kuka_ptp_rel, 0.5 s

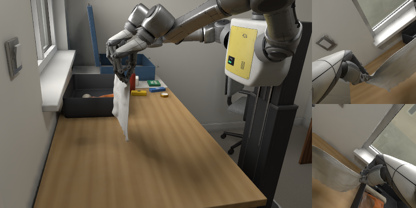R joints 73 36 -53 108 48 -97 71, 687 -44 305, 0 -1 -100, 100 6 0, 0, tips 18 50 134, 30 57 137, 7 52 135, -11 46 60. L joints 110 66 -111 117 65 -53 85, 682 199 305, 0 1 -100, -100 1 0, 0, tips 17 -44 135, 21 -54 136, 7 -48 134, -11 -46 60. Torso joints 713. Base. Camera 791 1065 551, -24 -90 -36, -97 23 5

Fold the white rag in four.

R: PTP_REL {A1 0.01, A2 0.10, A3 -0.10, A4 0.11, A5 0.06, A6 0.05, A7 0.10}
L: PTP_REL {A1 -0.01, A2 -0.06, A3 -0.06, A4 -0.05, A5 -0.04, A6 0.05, A7 0.05}
SET_torso({t1 -8.8})
